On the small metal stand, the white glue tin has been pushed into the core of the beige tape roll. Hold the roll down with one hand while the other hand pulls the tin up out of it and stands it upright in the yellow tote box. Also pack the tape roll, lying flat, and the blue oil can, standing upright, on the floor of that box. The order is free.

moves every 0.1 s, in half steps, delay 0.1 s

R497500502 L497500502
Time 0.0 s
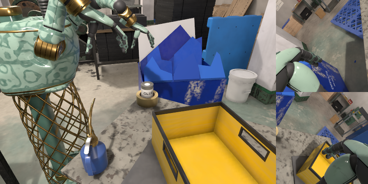C530 R477538372500600500598500521080t513490603i518589604m503590605e440493416 L504560461500600500402500479081t513510603i518411604m503411605e445512500

hold
Re487494492
Rt500501500i500499500m500499500e476488490 Lt500499500i500501500m500501500
R501506512t500504501i500497501 L491510504492498496500
R509516526500496497500t500517504i500489503m500494501 L485528506480494490500
R517528544502494496500t500501500i500499500m500498500 L480540510471492484500
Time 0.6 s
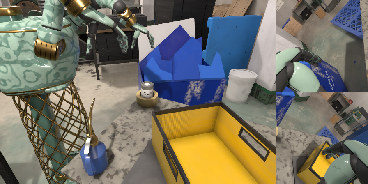C530 R477539373500600500598500521080t513491604i518588605m503589605e436491415 L503561461501600498402500478081t513509603i518412604m503411605e445512502

R523540560502492496500 L477546509468492483500
R528548569502490496500e505512531 L474548509468492483500
R532554575504490495500e492504520 L475548506468492483500
R535558579505490494500t500499500i500501500e486498508 L474548504467492485500
R536558580505490494500e493498500 L474548504467492485500
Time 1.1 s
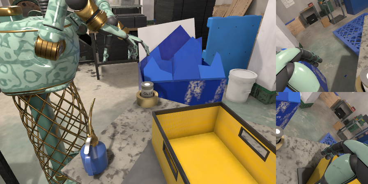C530 R485551389503600502596496529080t513493604i518586605m503587605e436493423 L499573462518594471405508470081t513509603i518412604m503411605e444515514

R536558580505488494500e503500498 L478548504467492482500
R535558583505488494500e519506499 L481550504467492482500
R536558585505488494500e529510496 L484550499467492482500
R538558584505488494500e537510486 L488550494467492482500
R537558582505488494500e545514480 L492548489468492483500
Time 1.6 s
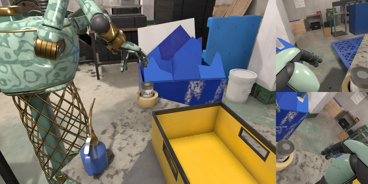C530 R495567412507599507592491539080t512492604i518587605m503587605e438494424 L494586462535576445409512459081t513509603i518412604m503411605e447533524

R536558580504490492500e554522486 L498546484468492483500
R533554573505490494500e555530495 L504546478467492482500
R528548563505490494500e552536504 L508544474467492482500
R522544544505492494500e546538509 L511538475468494483500
R511542522e541534502 L514532475471494484500
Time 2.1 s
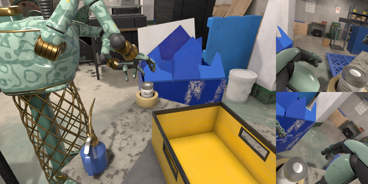C530 R505583433511599511587485547080t512492604i518587605m503587605e450500422 L495599456550549429415512448081t513509603i518412604m503411605e447557523

R502530506e529524496 L509522481480496490500
R499512498 L501508492492498496500
hold
hold
hold
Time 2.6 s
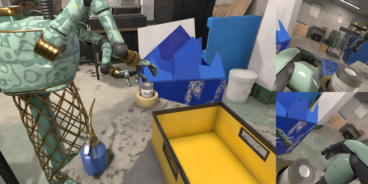C530 R507590435512598513586483549080t512492604i518587605m503587605e455504422 L497603452556534424418510444081t513509603i518412604m503411605e446567518

R498500501
hold
R497500502
hold
R496500501
hold
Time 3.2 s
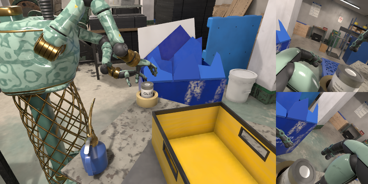C530 R507590436512598513586483549080t512492604i518587605m503587605e455505423 L497603452556534424418510444081t513509603i518412604m503411605e446567519

hold
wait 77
R499518508t500501500i500498500m500498500 L511506487
R502536516t500504501i500496501e526530508 L526514474
R504548516t500519503i499487502m500493500e534540505 L534518461
R505554514t500505501i500496501m500498500e536544501 L534522455
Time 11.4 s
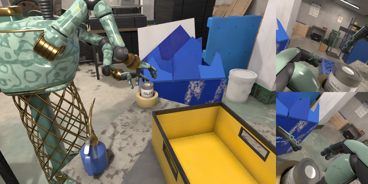C530 R507595438512598513586483549077t513495605i518584605m503585605e457507424 L501605449556534424418510444081t513509603i518412604m503411605e447568515

R503548510t501519501i500488501m500494500e531540495 L526526461
R499534506t500493498i500504499m500500499 L516528474
R497516502t500504500i500498500m500495500 L506526488
R497506502t500502500m500497500 L499520498
Rt500494499i500504499m500502501 L497512502
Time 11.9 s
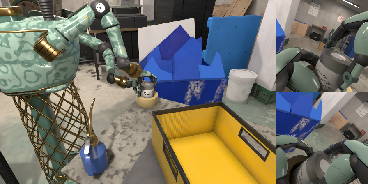C530 R508604439512598513586483549062t513504606i518578606m503579605e463516424 L507612441556534424418510444081t515509603i518412604m505411605e448573504

Rt500491498m500504500
Rt500491498i500506498 Lt495501500
Rt500496499i500502499 Lt494501499
R500500500 Lt493501499m496501500
Lt492501499
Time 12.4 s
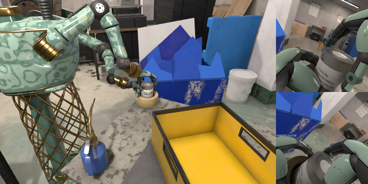C530 R508604440512598513586483549073t513496604i518583605m503582605e464516424 L507613441556534424418511444081t517509603i518412604m506411605e448573503

Lt491501499
R499498498 Lm495501501
Lt490501498
R500500500 Lt490500498m494501500
Lm494502500
Lt490499498m494502500
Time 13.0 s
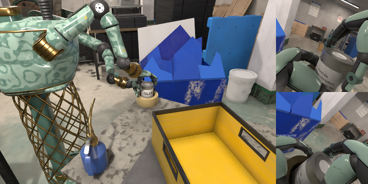C530 R508604440512598513586483549073t513496604i518583605m503582605e464516424 L507612441556533424418511444081t515509603i518412604m505411605e448573503

Lt492499499
Lt492499499m494502501
Rt500503500i500496500m500498500 Lt490498499
Rt500506500i500493500m500495500 Lt490497499m494503501
Ri500493500m500495500 Lt495498499
Rt500506500i500493500m500495500 L498510501t494497499
Rt500506500i500493500m500495500 Lt496497500m494504500
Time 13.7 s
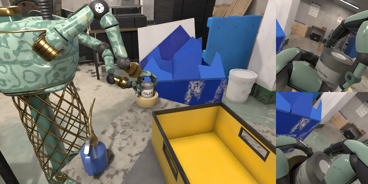C530 R508604440512598513586483549064t513501604i518577605m504579605e464516424 L507612441556533424418511444081t514508603i518412604m504410605e448573503

Rt500506500i500498501m500495500
Rt500501500m500495500 Lt497497500m493504500
Rm500495500 Lt495497500
Rt500513500i500490500m500497500 Lm493505501
Rt502531496i500479498m500492499
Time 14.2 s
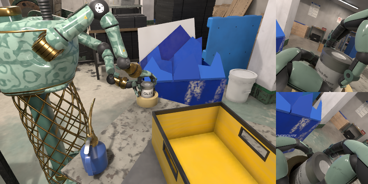C530 R508604440512598513586483549057t513504604i518574606m503573605e464516424 L507612441556533424418512444081t515508602i518412604m504410605e448573503

Rt503545487i499471494m500486497
Rt504545486i499470493m500485497 Lm493506501
Ri499469493m500483497
hold
hold
Rt504544485
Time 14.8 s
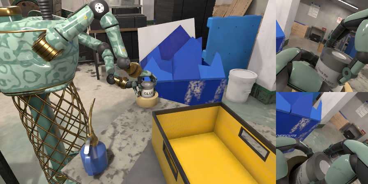C530 R508604440512598513586483549052t513508605i518572606m503573605e464516424 L507612441556533424418512444081t515508602i518412604m504410605e448573503

R499496498
R497482500 Lm493507500
R498466501
R500456500
R500448500 Lm492507501
R498446501500502500500
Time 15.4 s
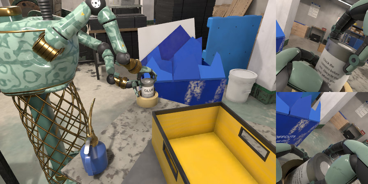C530 R508598440512598513586483549051t513508605i519571606m502573605e461511422 L507612441556533424418512444081t515508602i518412604m504411605e448573503

R498440501500506500500
R499430498500510500500
R501418492502516499500 L495502504t496497500
R504408478502518499500 L493486507t495497500m493508501
R507410458500520500500 L486470518
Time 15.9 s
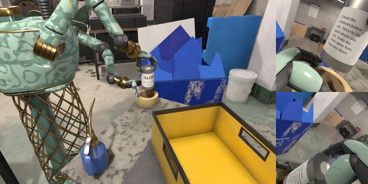C530 R509577438514598512590483540051t513508605i519571606m502573605e447496412 L507611441556534424418512444081t513508602i518412604m501412605e448572504

R512424435499522498500 L475460533t499498501m496505501
R514442416499522498500 L462460550t501502501m503497500
R515464405500522500500 L455468567t502504501m506494499e481480576
R518482398500522500500 L455474582t500503501m505494499
R521492396499522498500 L465482592t499502500m504496499
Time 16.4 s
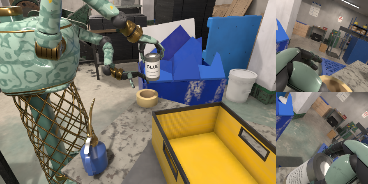C530 R513562419515598510596483523051t513508605i519571606m502573605e440493394 L500603451556535424418510444081t512508603i518412604m499415606e447567518

R522494398497522500500 L473486593t501501500
R523494395497522500500 L476488589
R522494393497522500500 L477490581
R520494394499522498500 L480492568
R520494394499522498500e510538456 L484494556
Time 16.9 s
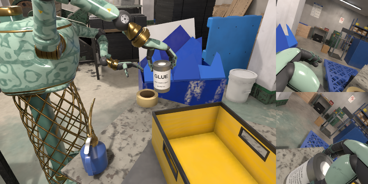C530 R520560390516598506599483503051t513508605i519571606m502573605e439499377 L493599475556534424418510444081t513510603i518412604m503411605e435559538

R522494393497522500500e515540459 L489494543
R523492395497522500500m502483496e519540469 L493496527
R523492395496522498500e525538477
R523492395496522498500e532542482
R523494395497524500500e541546488 L497500502
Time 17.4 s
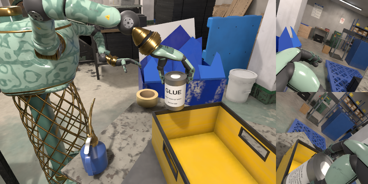C530 R526559361517598503597483483051t513508605i519571606m503573605e441510366 L491598485555534424418510444081t513510603i518412604m503411605e428556544

R522506398497524500500
R519524403496522498500
R515546415496522498500
R510572439497522500500
R506592464499522498500
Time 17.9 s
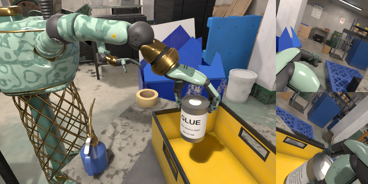C530 R533566332517599499591484461051t513508605i519571606m504573605e455528364 L490598485556534424418510444081t513510603i518412604m503411605e427555544

R501598484496522498500
R496592498496520498500
R494578505499516498500
R493564507500512500500
R493546507
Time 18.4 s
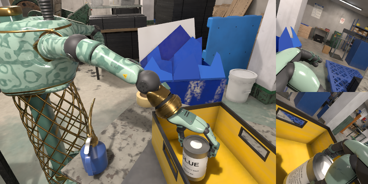C530 R534590328517598495583483446051t513508605i519571606m504573605e459536366 L490598485556534424418510444081t513510603i518412604m503411605e427555544

R494526505
R492508503
hold
hold
hold
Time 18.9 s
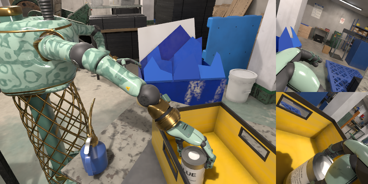C530 R534597328517598495581483444051t513508605i519571606m504573605e461540367 L490598485556534424418510444081t513510603i518412604m503411605e427555544

hold
R494496505498500501500
R494498505498500504500
R492500506497500507500
R492502506497500507500
R492502506499500506500
